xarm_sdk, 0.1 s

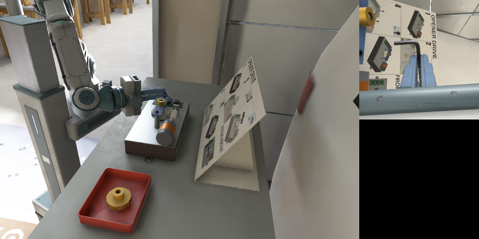R -61 -521 209, 85 -53 -6, 6 -1 100, 5. Base. Camera -649 -911 573, 73 40 -55, 50 -86 5
arm.set_servo_cartesian([-60.8, -520.8, 208.8, 93.3, 1.5, 58.1])
arm.set_gripper_position(38)
base.move(0.0, 0.0, 0.0)

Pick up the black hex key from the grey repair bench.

arm.set_servo_cartesian([-73.5, -521.4, 187.8, 90.7, 0.1, 58.1])
arm.set_gripper_position(0)
base.move(0.0, -0.1, 0.0)
